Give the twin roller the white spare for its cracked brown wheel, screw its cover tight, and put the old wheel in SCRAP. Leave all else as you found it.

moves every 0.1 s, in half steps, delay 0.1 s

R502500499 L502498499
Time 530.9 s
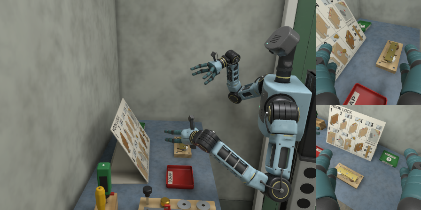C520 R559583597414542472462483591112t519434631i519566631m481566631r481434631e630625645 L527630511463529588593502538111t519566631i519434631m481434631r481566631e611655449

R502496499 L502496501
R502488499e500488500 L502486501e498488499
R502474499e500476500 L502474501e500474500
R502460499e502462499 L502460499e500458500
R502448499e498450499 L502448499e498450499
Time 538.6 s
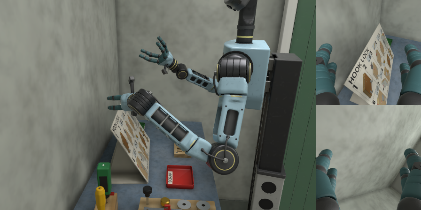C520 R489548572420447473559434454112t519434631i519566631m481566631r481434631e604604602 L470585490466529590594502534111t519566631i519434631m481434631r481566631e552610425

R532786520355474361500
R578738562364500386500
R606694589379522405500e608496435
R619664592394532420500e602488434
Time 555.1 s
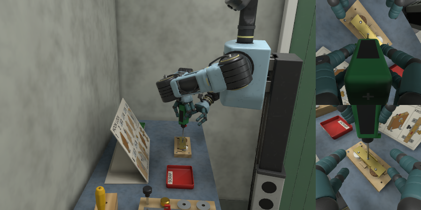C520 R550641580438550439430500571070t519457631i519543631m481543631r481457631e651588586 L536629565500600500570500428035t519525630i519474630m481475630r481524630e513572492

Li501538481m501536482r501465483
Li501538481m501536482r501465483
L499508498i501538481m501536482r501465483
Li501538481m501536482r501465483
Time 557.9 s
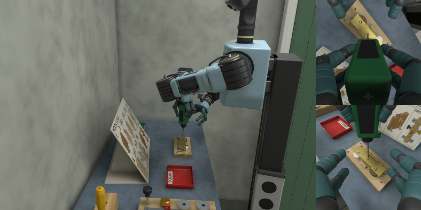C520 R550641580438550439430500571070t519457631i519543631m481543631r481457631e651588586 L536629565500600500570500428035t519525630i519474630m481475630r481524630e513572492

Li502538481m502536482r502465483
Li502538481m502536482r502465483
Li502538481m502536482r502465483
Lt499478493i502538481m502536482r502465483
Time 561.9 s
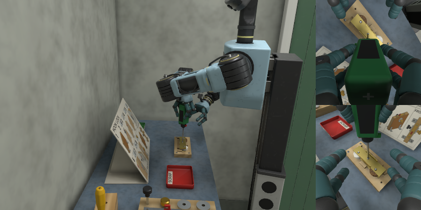C520 R550641580438550439430500571070t519457631i519543631m481543631r481457631e651588586 L536629565500600500570500428035t519525630i519474630m481475630r481524630e513572492

Li502538481m502536482r502465483
Li502538481m502536482r502465483
Li502538480m502536482r502465483
Li502538480m502536482r502465483
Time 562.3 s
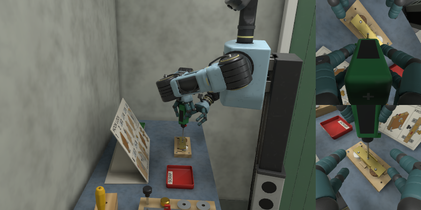C520 R550641580438550439430500571070t519457631i519543631m481543631r481457631e651588586 L536629565500600500570500428035t519525630i519474630m481475630r481524630e513572492

Li502538481m502536482r502465483
Li502538481m502536482r502465483
Li502538481m502536482r502465483
Li502538481m502536482r502465483
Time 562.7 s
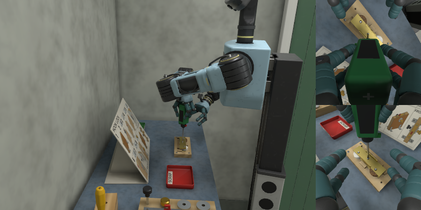C520 R550641580438550439430500571070t519457631i519543631m481543631r481457631e651588586 L536629565500600500570500428035t519525630i519474630m481475630r481524630e513572492

Li502538481m502536482r502465483
Rt500503500i500497500m500497500r500503500 Li502538481m502536482r502465483
R497500495502496499500t500510500i500495500m500495500r500510500 L501502498i502538481m502536482r502465483
R493502490507490498500t500505500r500510500 L501496498i502538481m502536482r502465483
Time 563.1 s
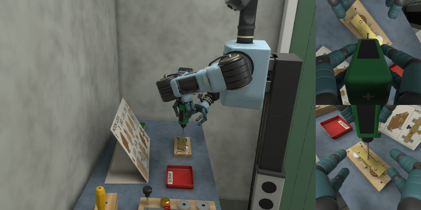C520 R550641580438550439430500571067t519459631i519541631m481541631r481458631e651588586 L536629565500600500570500428035t519525630i519474630m481475630r481524630e513572492

R487506482512482495500t500505500i500495500m500495500r500505500 L501480498i502538481m502536482r502465483
R480508476519474493500t500503500i500495500m500495500r500503500 L499460496i502538481m502536482r502465483
R478510469522468490500i500495500m500495500r500502500 L491436487508498502500i502538481m502536482r502465483
R478512467524466490500t500504499i500494499m500494499r500508499 L482422476515496506500i502538481m502536482r502465483
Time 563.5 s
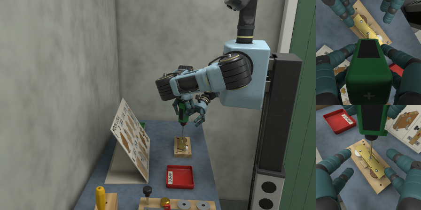C520 R547643577448557436422497562054t519466631i519536631m481536631r481465631e648588591 L536625565499600500570500428035t519525630i519474630m481475630r481524630e513571492

R478516467524468490500t500501500i500498500m500498500r500501500 L468422466524492509500i502538481m502536482r502465483
R478520467524468490500 L459430455532488513500i502538481m502536482r502465483
R476522468524466490500 L449436446535486514500i502538481m502536482r502465483e452494407
R476522468522466490500 L442438442535484514500i502538481m502536482r502465483
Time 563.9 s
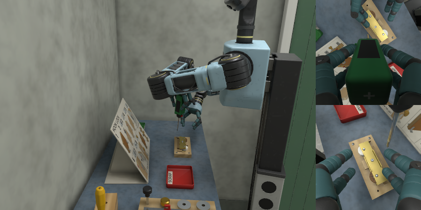C520 R544646572464568436411495545050t519467631i519533631m481533631r481468631e639589602 L530613560493599515573516433035t519525630i519474630m481475630r481524630e505567483

R478524469522466490500 L431440435534482514500i502538481m502536482r502465483
R478526469524468490500 L425442429532480513500i502538481m502536482r502465483
R478528469524468490500 L420444423527480514500i502538481m502536482r502465483
R476530468524468490500 L417446420525478513500i502538481m502536482r502465483
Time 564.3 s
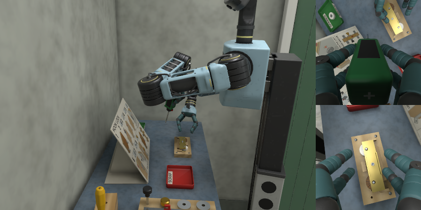C520 R540651567482578441403496525050t519467631i519533631m481533631r481467631e626593607 L517602549482592534577534447035t519526630i519474630m481475630r481524630e498566464

R481526472519472491500 L414448421521478512500i502538481m502536482r502465483
R486522477514478494500 L412450421520478510500i502538481m502536482r502465483
R492512485509486496500 L410458420513478504500i502538481m502536482r502465483
L410468420507476498500i502538481m502536482r502465483
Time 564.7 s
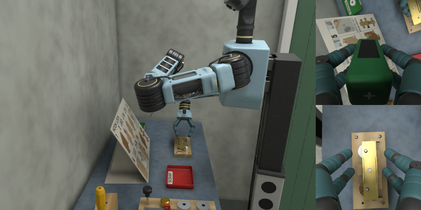C520 R536656562495585448400500509050t519467631i519533631m481533631r481467631e614599607 L501593536472585543581546463035t519526630i519474630m481475630r481524630e497563443

L420478429500480494500i502538481m502536482r502465483
L439486445498484493500i502538481m502536482r502465483
L464492467497490495500i502538481m502536482r502465483
L484496483i502538481m502536482r502465483
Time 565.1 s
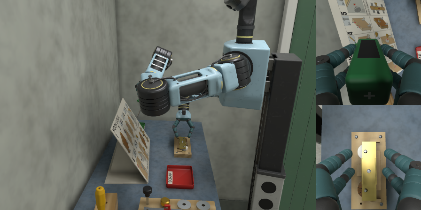C520 R536657562497586449400500507050t519467631i519533631m481533631r481467631e612599606 L488590524470586541586543472035t519526630i519474630m481475630r481524630e499560429

Li502538481m502536482r502465483
Li502538481m502536482r502465483
Li502538481m502536482r502465483
R502500499t500504500i500496500m500496500r500504500 Li502538481m502536482r502465483
R501510502t500505499i500492499m500492499r500508499 Li502538481m502536482r502465483
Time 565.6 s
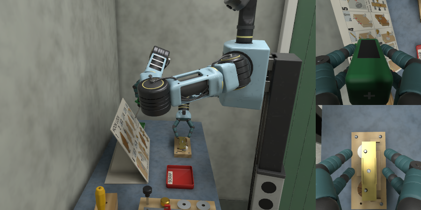C520 R536657562497586449400500507050t519467631i519533631m481533631r481467631e612599606 L486590523470587540587542473035t519526630i519474630m481475630r481524630e500560427

R501522504t500502500i500498500m500498500r500502500 Li502538481m502536482r502465483
R501532504t500506499i500491498m500491498r500509498 Li502538481m502536482r502465483
R501536502t500501500i500500501m500500501r500499500 Li502538481m502536482r502465483
R501534502i500501500m500501500r500499500 Li502538481m502536482r502465483
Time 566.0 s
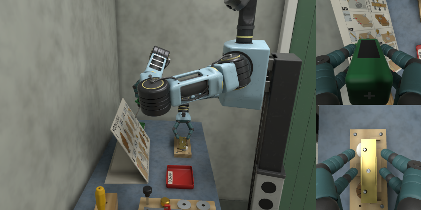C520 R536661563497586449400500507037t519473631i519526630m481526630r481474630e612600606 L486590523470587540587542473035t519526630i519474630m481475630r481524630e500560427

R502530501 Li502538481m502536482r502465483
R502520499i500502500 Li502538481m502536482r502465483
Rm500501500 Li502538481m502536482r502465483
Li502538481m502536482r502465483
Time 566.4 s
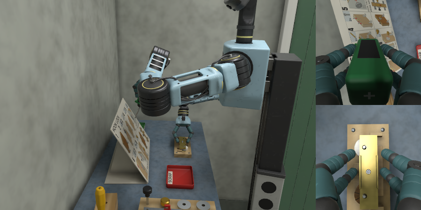C520 R536666563497586449400500507040t519472631i519528631m481528631r481472631e611601604 L486590523470587540587542473035t519526630i519474630m481475630r481524630e500560427

Li502538481m502536482r502465483
Li502538481m502536482r502465483
Rt500503500i500497500m500497500r500503500 Li502538481m502536482r502465482
R500500500t500504500i500495500m500496500r500504500 Li502538481m502536482r502465482
Rt500504500m500495500r500504500 Li502538481m502536482r502465483
Rt500504500i500495500m500496500r500504500 Li502538481m502536482r502465482
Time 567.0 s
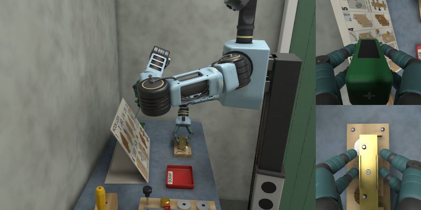C520 R536666563497586449400500507034t519475631i519525631m481526631r481475631e611601604 L486590523470587540587542473035t519526630i519474630m481475630r481525630e500560427

Rt500504500i500495500m500496500r500504500 Li502538481m502536482r502465482
Rt500504500m500496500r500499500 Li502538481m502536482r502465482
Rt500501500r500503500 Li502538481m502536482r502465482
Rt500503499i500494498m500492498r500508498 Li502538481m502536482r502465482
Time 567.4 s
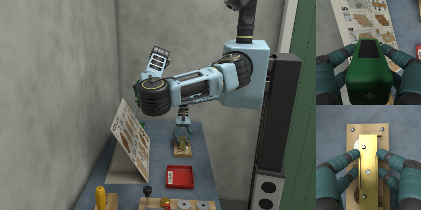C520 R536666563496586449400500507025t519480631i519520631m481523631r481475631e611601604 L486590523470587540587542473035t519526630i519474630m481475630r481525630e500560427

Rt500505498i500490496m500487496r500514496 Li502538481m502536482r502465482
R502496499t500505498i500490497 Li502538481m502536482r502465482
R502490499i500494498 Li502538481m502536482r502465482
R502478499 Li502538481m502536482r502465482
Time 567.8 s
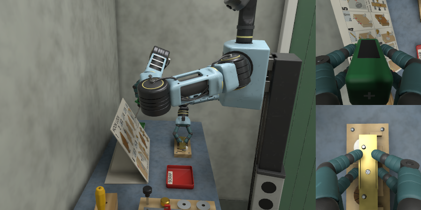C520 R536666563497586449400500507011t519484629i519511628m481522631r481477631e611601604 L486590523470587540587542473035t519526630i519474630m481475630r481525630e500560427

R502468501 Li502538481m502536482r502465482
R502456515498500501500 Li502538481m502536482r502465482
R502444538496500501500 Li502538481m502536482r502465482
R504448574491500502500 Li502538481m502536482r502465482
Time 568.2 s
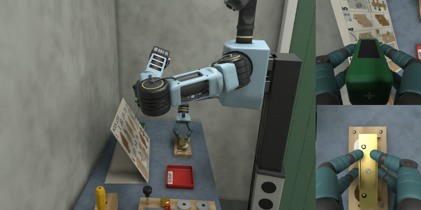C520 R536660564496585448400500507009t519485629i519510627m481522631r481477631e612600606 L486590523470587540587542473035t519526630i519474630m481475630r481525630e500560427

R505460605487500501500 Li502538481m502536482r502465482
R504480630485500500500 Li502538481m502536482r502465482
R501500648487500501500t498504500i500499500m500487496r500514496 Li502538481m502536482r502465482
R501518642485498502500t499505500i500497500m500493498r500508498 Li502538481m502536482r502465482
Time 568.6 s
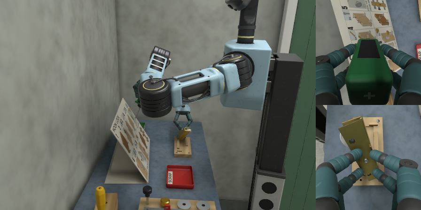C520 R537653581496581442400500507009t519484629i519510627m481513628r481486628e614594612 L487589522470586540586543474035t519526630i519474630m481475630r481525630e500560427

R505530628487500502500t500495502i500510504m500508503r500493503 Li502538481m502536482r502465482
R508552590491500502500 L505496495500500500500i502538481m502536482r502465482
R506548545496500501500 Li502538481m502536482r502465482
Li502538481m502536482r502465482
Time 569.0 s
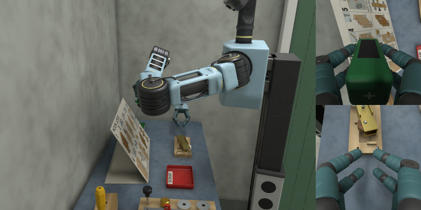C520 R537659602495576435400500507019t519482630i519517631m481517630r481483630e609593614 L486590524470587540587542473035t519526630i519474630m481475630r481525630e500560427

R502512501 Li502538481m502536482r502465482
Li502538481m502536482r502465482
Li502538481m502536482r502465482
Li502538481m502536482r502465482
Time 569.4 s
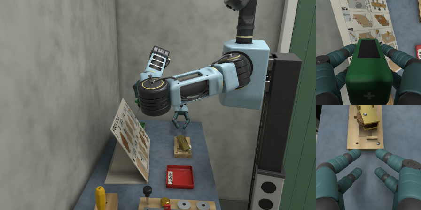C520 R537662603496576435400500507023t519480631i519519631m481519631r481481631e607594613 L486590524470587540587542473035t519526630i519474630m481475630r481525630e500560427

R502494492504498501500t500487500i500513500m500513500r500487500 Li502538481m502536482r502465482
R502488480512496503500i500514500m500514500r500486500 Li502538481m502536482r502465482
R502478463521494506500 Li502538481m502536482r502465482
R503470447531490507500 Li502538481m502536482r502465482
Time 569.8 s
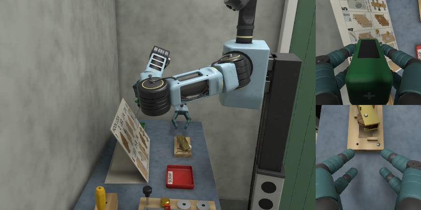C520 R537661601496578438400499505044t519469631i519530631m481530631r481470631e608594613 L486590524470587540587542473035t519526630i519474630m481475630r481525630e500560427

R503466432538488507500m500502500r500498500 Li502538481m502536482r502465482
R502468421542486506500 Li502538481m502536482r502465482
R501472417543486504500 Li502538481m502536482r502465482
R501476415543484502500 Li502538481m502536482r502465482
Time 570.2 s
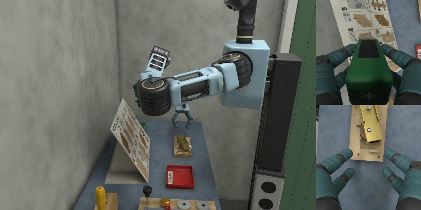C520 R537656590497591458400495497049t519468631i519533631m481533631r481467631e614591615 L486590524470587540587542473035t519526630i519474630m481475630r481525630e500560427

R501478415542484499500 Li502538481m502536482r502465482
R501482415542484498500 Li502538481m502536482r502465482
R501488415541486495500 Li502538481m502536482r502465482
R501494417542486491500 Li502538481m502536482r502465482
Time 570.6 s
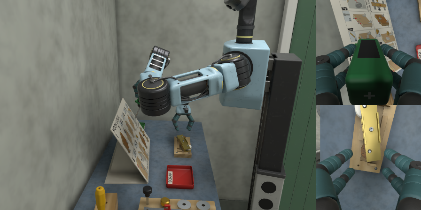C520 R537653576501598483401498486049t519467631i519533631m481533631r481467631e609594613 L486590524470587540587542473035t519526630i519474630m481475630r481525630e500560427

R499498425538486490500 Li502538481m502536482r502465482
R499500439532488490500 Li502538481m502536482r502465482
R499502460521492491500 Li502538481m502536482r502465482
Li502538481m502536482r502465482
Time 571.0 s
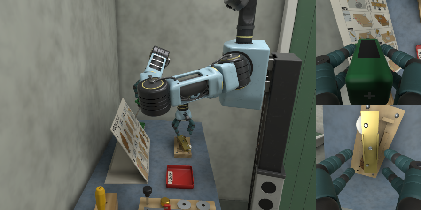C520 R537653564507600505402508479050t519467631i519533631m481533631r481467631e598602605 L486590523470587540587542473035t519526630i519474630m481475630r481525630e500560427

Li502538481m502536482r502465482
R504500499 Li502538481m502536482r502465482
Li502538481m502536482r502465482
Li502538481m502536482r502465482
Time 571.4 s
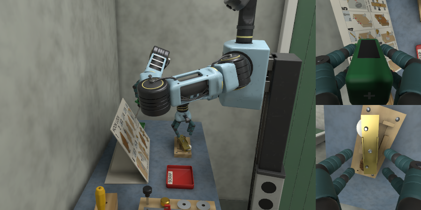C520 R537653563509599508403510479050t519467631i519533631m481533631r481467631e594604602 L486590523470587540587542473035t519526630i519474630m481475630r481525630e500560427

Li502538481m502536482r502465482
Li502538481m502536482r502465482
R502500501 Li502538481m502536482r502465482
Li502538481m502536482r502465482
Li502538481m502536482r502465482
Li502538481m502536482r502465482
Li502538481m502536482r502465482
Li502538481m502536482r502465482
R502504499i500499500 Li502538481m502536482r502465482
R502520499506498502500t500505500i500492499m500492499r500508499 Li502538481m502536482r502465482
R502536499510498501500t500502500i500497500m500497500r500503500 Li502538481m502536482r502465482
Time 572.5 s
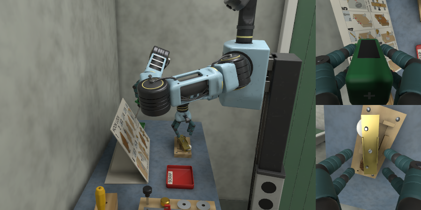C520 R537654563509599508403510479049t519467631i519533631m481533631r481467631e595604602 L486590523470587540587542473035t519526630i519474630m481475630r481525630e500560427

R502544499t500506499i500490498m500490498r500510498 Li502538481m502536482r502465482
R502544499t500500501i500501500m500501500r500499500 Li502538481m502536482r502465482
R502538499t500499501m500502501r500498501 Li502538481m502536482r502465482
R502532499 Li502538481m502536482r502465482
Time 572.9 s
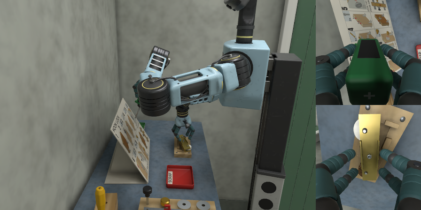C520 R537661563509599512403511478038t519472630i519526630m481526630r481474630e594605600 L486590523470587540587542473035t519526630i519474630m481475630r481525630e500560427

R502520499 Li502538481m502536482r502465482
Li502538481m502536482r502465482
Li502538481m502536482r502465482
Li502538481m502536482r502465482
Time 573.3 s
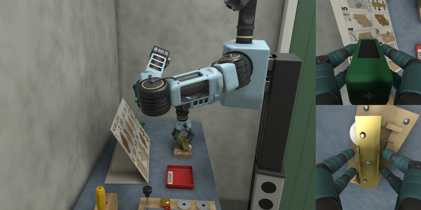C520 R537665562509599512403511478043t519470631i519529631m481530631r481470631e595605600 L486590523470587540587542473035t519526630i519474630m481475630r481525630e500560427

Li502538481m502536482r502465482
Li502538481m502536482r502465482
Li502538481m502536482r502464482
Rt500513500i500489500m500488500r500512500 Li502538481m502536482r502464482
R502500501 Li502538481m502536482r502465482
Rt500505500i500492501m500492500r500508500 Li502538481m502536482r502465482
Rt500504498i500493498m500493498r500506498 Li502538481m502536482r502465482
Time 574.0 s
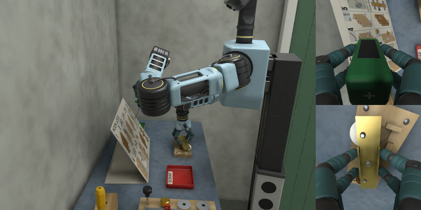C520 R537665562508599512403511478030t519478632i519524631m481524632r481477632e595605600 L486590523470587540587542473035t519526630i519474630m481475630r481525630e500560427

Rt500510495i500483493m500483493r500516493 Li502538481m502536482r502464482
Rt500517493i500475489m500474489r500525489 Li502538481m502536482r502464482
Rm500475489 Li502538481m502536482r502465482
Rm500476490 Li502538481m502536482r502465482
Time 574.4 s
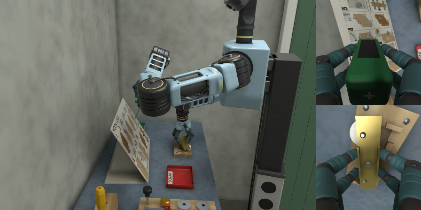C520 R537665563508599512403511478028t519478631i519523631m481522631r481478631e595605600 L486590523470587540587542473035t519526630i519474630m481475630r481525630e500560427

Li502538481m502536482r502465482
Li502538481m502536482r502464482
Li502538481m502536482r502464482
Li502538481m502536482r502464482
Li502538481m502536482r502465482
Li502538481m502536482r502465482
R500496500 Li502538481m502536482r502465482
R500490500 Li502538481m502536482r502464482
R502484499 Li502538481m502536482r502464482
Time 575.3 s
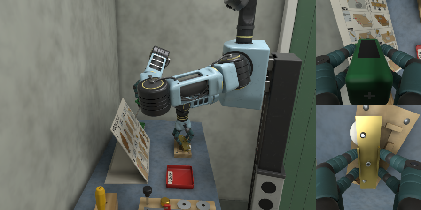C520 R537665563508599512403511478028t519478630i519523631m481522631r481478631e595605600 L486590523470587540587542473035t519526630i519474630m481475630r481525630e500560427

R502480499 Li502538481m502536482r502464482
R502478501499504502500 Li502538481m502536482r502464482
R501476504496512505500 Li502538481m502536482r502465482
R502478509491522508500 Li502538481m502536482r502465482
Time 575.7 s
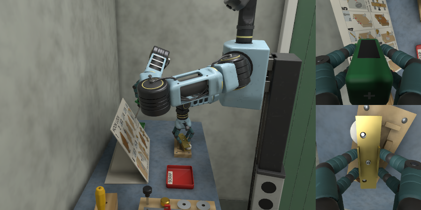C520 R537662563508599512403511479028t519478630i519523631m481522631r481478631e595605600 L486590523470587540587542473035t519526630i519474630m481475630r481525630e500560427

R501484513489528509500 Li502538481m502536482r502464482
R500492515487532511500 Li502538481m502536482r502464482
R500496515487536511500 Li502538481m502536482r502464482
R501498513489530509500 Li502538481m502536482r502464482
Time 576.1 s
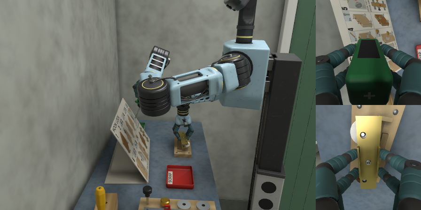C520 R536660564504600505400505493028t519478630i519523631m481522631r481478631e599604602 L486590523470587540587542473035t519526630i519474630m481475630r481525630e500560427

Li502538481m502536482r502464482
R501498502497506503500 Li502538481m502536482r502465482
Li502538481m502536482r502465482
Li502538481m502536482r502464482
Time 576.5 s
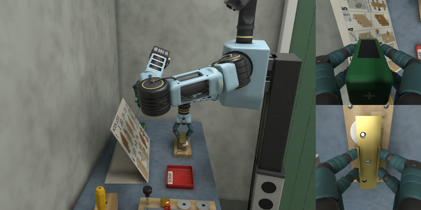C520 R536660566501600500400501507028t519478630i519523631m481522631r481478631e603603603 L486590523470587540587542473035t519526630i519474630m481475630r481525630e500560427

Li502538481m502536482r502464482
R500504500500500492500 Li502538481m502536482r502464482
R498514499496498478500 Li502538481m502536482r502464482
R494520498495498474500 Li502538481m502536482r502464482
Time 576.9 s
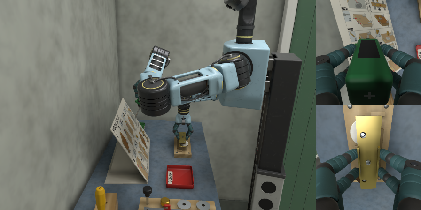C520 R536660566503600499400503507028t519478630i519523631m481522631r481478631e603603603 L486590523470587540587542473035t519526630i519474630m481475630r481525630e500560427

R497516497 Li502538481m502536482r502464482
R501510498498500491500t499515495 Li502538481m502536482r502464482
R502508499 Li502538481m502536482r502464482
R502506501 Li502538481m502536482r502464482
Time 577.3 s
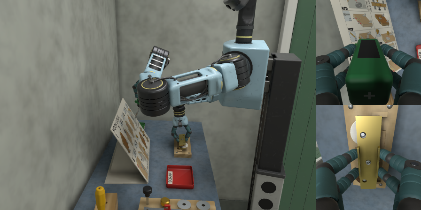C520 R535664566514599497401514506028t519478631i519523631m481522631r481478631e597605600 L486590523470587540587542473035t519526630i519474630m481475630r481525630e500560427

R499502502 Li502538481m502536482r502464482
R497500503 Li502538481m502536482r502464482
R497498503 Li502538481m502536482r502464482
R499498502501500504500 Li502538481m502536482r502464482
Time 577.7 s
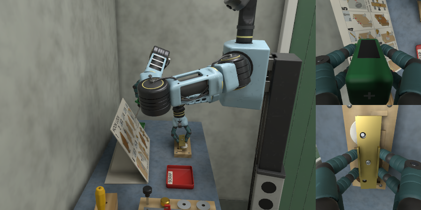C520 R535665566514599497401514506028t518478631i519523631m481522631r481478631e597605600 L486590523470587540587542473035t519526630i519474630m481475630r481525630e500560427

R504500501502500513500 Li502538481m502536482r502464482
R509502498505500518500 Li502538481m502536482r502464482
R511504497508500523500 Li502538481m502536482r502464482
R509504496507500519500 Li502538481m502536482r502464482
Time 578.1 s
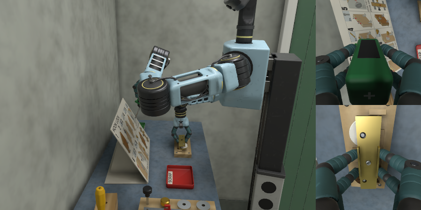C520 R535665567507600499400507506028t518478631i519522631m481522631r481478631e599605601 L486590523470587540587542473035t519526630i519474630m481475630r481525630e500560427

R507504498 Li502538481m502536482r502464482
Li502538481m502536482r502464482
R502502499 Li502538481m502536482r502464482
Li502538481m502536482r502464482
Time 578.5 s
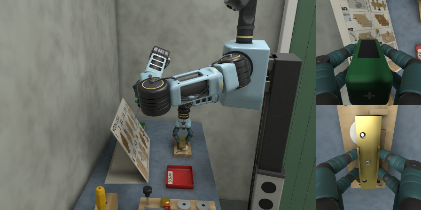C520 R536666566500600502400500506028t518478631i519522631m481522631r481478631e603604602 L486590523470587540587542473035t519526630i519474630m481475630r481525630e500560427

Li502538481m502536482r502464482
Li502538481m502536482r502464482
Li502538481m502536482r502464482
Li502538481m502536482r502464482
R504500499499500502500 Li502538481m502536482r502464482
R504502499 Li502538481m502536482r502464482
R504504499 Li502538481m502536482r502464482
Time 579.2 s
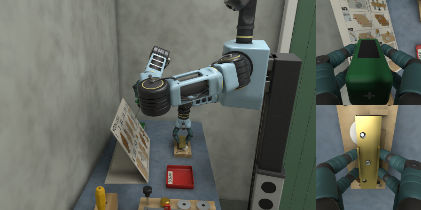C520 R536667566500600501400500506028t518478631i519523631m481522631r481478631e603604602 L486590523470587540587542473035t519526630i519474630m481475630r481525630e500560427

R502504499 Li502538481m502536482r502464482
R502504499 Li502538481m502536482r502464482
R502504499 Li502538481m502536482r502464482
Li502538481m502536482r502464482
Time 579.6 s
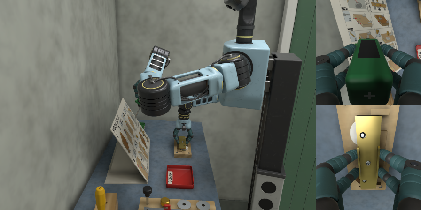C520 R536668566499600501400499506028t518478631i519522631m481522631r481478631e604604602 L486590523470587540587542473035t519526630i519474630m481475630r481525630e500560427

Li502538481m502536482r502464482
Li502538481m502536482r502464482
Li502538480m502536482r502464481
Li502538480m502536482r502464481
R502500499t500507498i500487496m500487496r500512496 Li502538481m502536482r502464482
Rt500501500i500501500m500501500r500501500 Li502538480m502536482r502464481
Rt500498500i500502500m500502500r500498500 Li502538480m502536482r502464481
Rt500496500i500504500m500504500r500496500 Li502538480m502536482r502464481
